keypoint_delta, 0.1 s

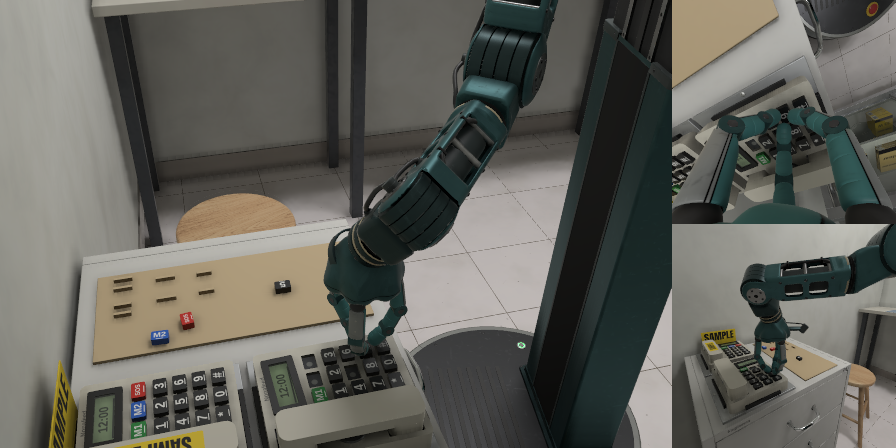R 33 632 627, 0 100 0, 72 0 -69, 10, tips 0 -13 153, 12 7 153, -10 6 153. Base. Camera 696, 0 58 81, 100 0 0

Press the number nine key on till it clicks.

R500504500507500493493500506t500506500i495497500m505497500 B500500500
